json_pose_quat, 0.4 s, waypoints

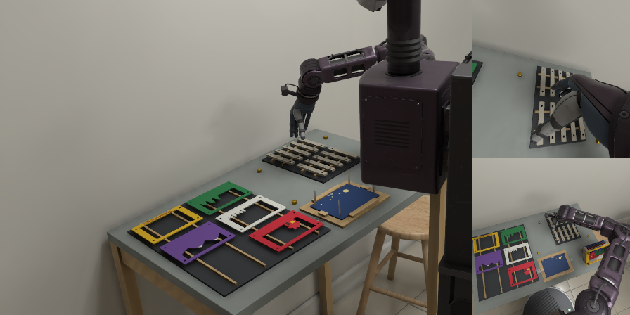R 468 -356 127, -9 32 -94, 66 -69 -29, 81, tips 13 -10 103, 18 89 104, 3 90 105, -11 90 102, -24 88 86. Base. Camera -286 1099 834, 51 -75 -42, -85 -51 -11
{"arm": {"position": [0.468, -0.356, 0.127], "rotation": [0.167, -0.918, -0.358, -0.018], "gripper": 0.081, "thumb": [0.013, -0.010, 0.103], "index": [0.018, 0.089, 0.104], "middle": [0.003, 0.090, 0.105], "ring": [-0.011, 0.090, 0.102], "little": [-0.024, 0.088, 0.086]}, "base": [0.000, 0.000, 0.000]}

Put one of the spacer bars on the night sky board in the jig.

{"arm": {"position": [0.488, -0.368, 0.102], "rotation": [0.100, -0.955, -0.279, -0.009]}}
